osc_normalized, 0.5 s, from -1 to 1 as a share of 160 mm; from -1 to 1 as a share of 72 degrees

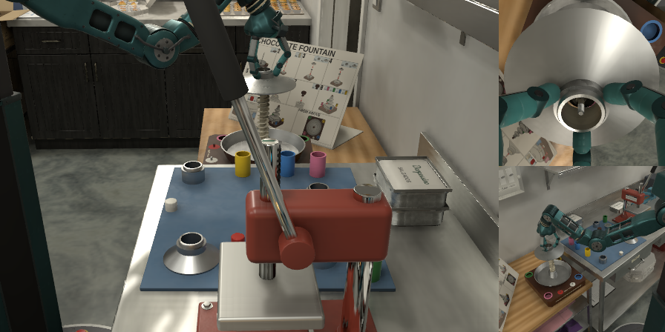R 404 477 1066, -1 2 -100, -93 -36 0, 46, tips 0 -31 152, 26 15 152, -27 16 152. Base. Camera 916 -831 1458, -35 83 -43, 92 39 0

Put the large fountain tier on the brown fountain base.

[0.000, -0.002, -0.277, 0.000, 0.000, 0.000, 0.58, 0.000, 0.000, 0.000, 0.000, 0.000, 0.000, 0.000, 0.000, 0.000, 0.000, 0.000, 0.000]
